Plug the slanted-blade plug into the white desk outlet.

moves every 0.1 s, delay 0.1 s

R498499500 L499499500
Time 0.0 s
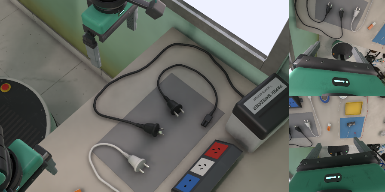C562 R452652281499600500441500419110e361607259 L485651362500600500442500418110e472608453

L498500500500499501500
L495503497499497503500
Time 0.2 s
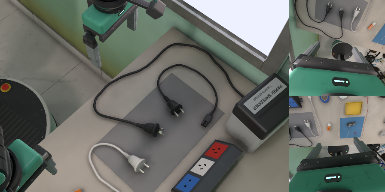C562 R451652281499600500441500419110e361607259 L485651362499600500442500418110e472608453

L492508492498492507500e502504494
L488514487497485513500e502504493
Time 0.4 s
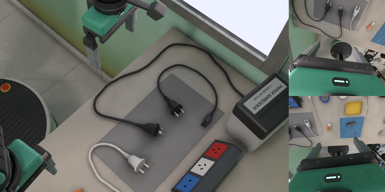C562 R451652281499600500441500419110e361607259 L484652361496600499445497416110e472609453

L485518482496479518500e503508491
L482520477496473523500e504511490
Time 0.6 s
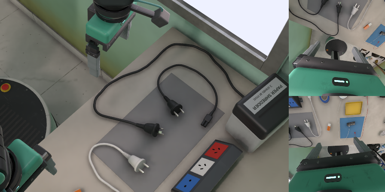C562 R451652281499600500441500419110e361607259 L481656358485599496458490410110e473609452

L481520473497467527500e504512490
L483519469500462531500e504515489
